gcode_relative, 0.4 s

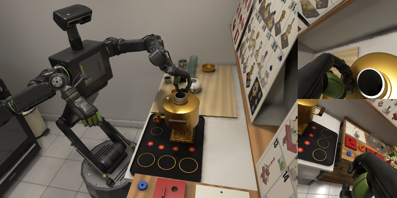R 392 -302 256, 0 0 -100, 100 0 0, 8, tips 17 31 106, 18 64 108, 7 43 74, -10 41 66, -22 39 60. L 608 92 249, -1 0 -100, -64 -77 1, 21, tips 15 -30 125, 24 -64 126, 7 -68 126, -10 -40 66, -21 -39 59. Base. Camera 1024 -708 827, -51 65 -56, 83 55 -12

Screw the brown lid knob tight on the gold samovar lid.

T1 G91 G1 X-0.4 Y0.6 Z0.3 A0.0 B0.0 C0.0 S7.7
T2 G91 G1 X-0.2 Y0.5 Z0.1 A-0.2 B-0.1 C-0.7 S4.3
T2 M100 (thumb) 0.9 -14.0 -2.8
T2 M100 (index) -0.6 2.5 -1.5
T2 M100 (middle) 0.0 10.5 -1.7
T2 M100 (ring) 0.0 0.0 -3.1
T2 M100 (little) 0.8 0.0 -3.1
